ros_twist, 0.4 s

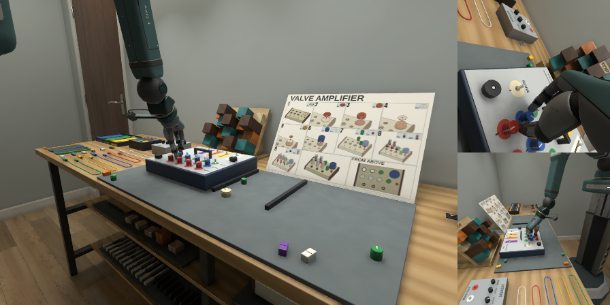R 613 -58 81, 5 -13 -99, 100 5 4, 11, tips 15 29 124, 15 65 126, 7 45 64. Base. Camera -104 -406 266, 94 23 -23, 24 -97 -1

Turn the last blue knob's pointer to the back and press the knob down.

twist: {linear: {x: 0.003, y: 0.005, z: 0.002}, angular: {x: 0.12, y: 0.26, z: -0.11}}
gripper: {position: 0.011}
thumb: {thumb_x: 0.000, thumb_y: 0.000, thumb_z: 0.000}
index: {index_x: 0.000, index_y: 0.000, index_z: 0.000}
middle: {middle_x: 0.000, middle_y: 0.003, middle_z: 0.014}
cmd_vel: {linear: {x: 0.000, y: 0.000}, angular: {z: 0.000}}
